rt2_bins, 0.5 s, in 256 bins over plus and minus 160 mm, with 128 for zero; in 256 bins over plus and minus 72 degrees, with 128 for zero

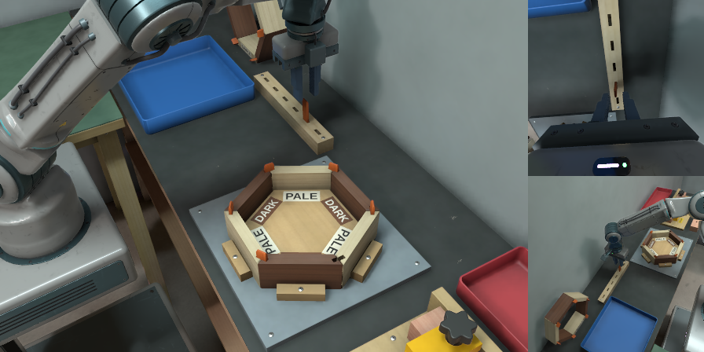R 585 -37 89, 0 0 -100, 100 -7 0, 24. Camera 118 -742 654, 34 65 -68, 86 -51 -7

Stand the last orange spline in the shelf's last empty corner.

0 128 129 115 128 128 128 200
